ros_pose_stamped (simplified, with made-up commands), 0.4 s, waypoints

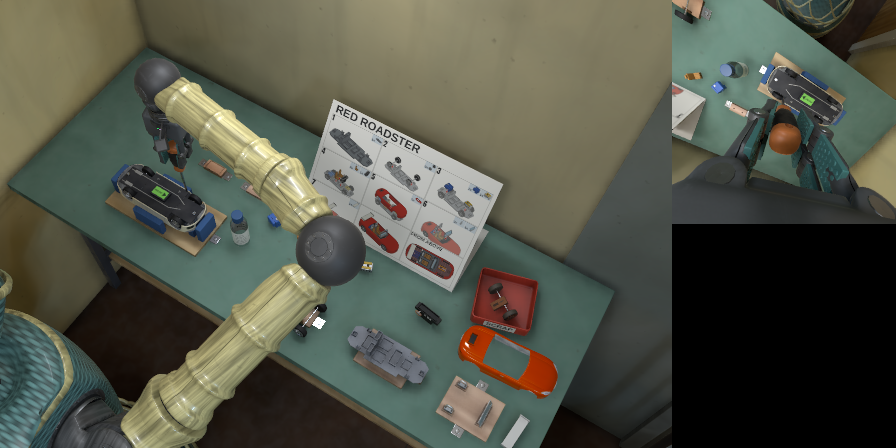R 640 40 1034, 0 3 -100, -17 99 3, 28. Camera -39 -687 2355, 45 22 -87, 47 -88 1
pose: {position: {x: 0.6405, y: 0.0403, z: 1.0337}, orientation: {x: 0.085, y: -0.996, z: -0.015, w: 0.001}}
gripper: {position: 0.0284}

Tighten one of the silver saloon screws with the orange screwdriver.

pose: {position: {x: 0.6152, y: 0.0112, z: 1.0183}, orientation: {x: 0.123, y: -0.992, z: -0.016, w: 0.012}}
gripper: {position: 0.0193}
